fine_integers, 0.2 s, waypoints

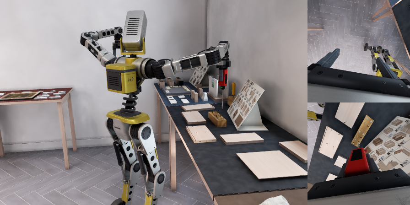R 470 -386 1119, -1 -1 -100, 100 7 -1, 42. L 292 447 1237, 0 0 -100, 0 -100 0, 110. Base. Camera -1108 -1291 1432, 69 68 -25, 69 -72 -3
46951,-38642,111863,21368,22988,-200,4180,29167,44698,123651,-31401,-13,-13,11000,0,0,0

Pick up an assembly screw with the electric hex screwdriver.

46932,-38628,111956,21367,22982,-200,3199,29142,44718,123647,-31404,-12,-17,11000,0,0,-52
